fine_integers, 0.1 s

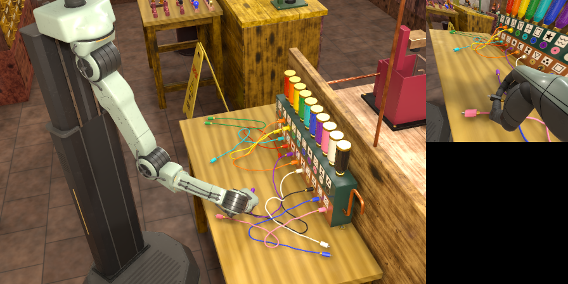R 493 168 37, -35 2 -94, 4 100 0, 2, tips 22 41 127, 25 68 130, 8 54 75, -14 52 67. Base. Camera 1251 -811 1331, -52 60 -61, 78 62 -6
49256,16820,3723,-615,-27795,-140,160,2247,4065,12734,2453,6833,12980,829,5436,7523,-1394,5197,6690,0,0,0

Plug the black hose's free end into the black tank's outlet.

50109,16149,4614,-2795,-27674,-538,0,2541,5943,11750,2851,5048,11818,831,5439,7515,-1392,5201,6682,-3,0,4
